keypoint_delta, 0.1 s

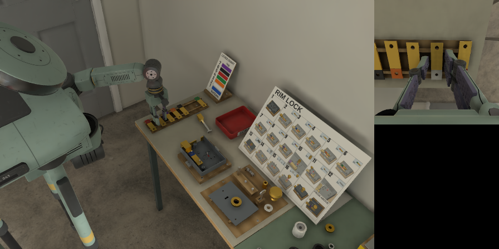R -133 1077 1091, 7 99 -10, -83 0 -55, 30. Base. Camera 1106, -1 72 70, 100 1 0

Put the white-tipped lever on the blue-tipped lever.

R500500500485500490515500510 B500500500
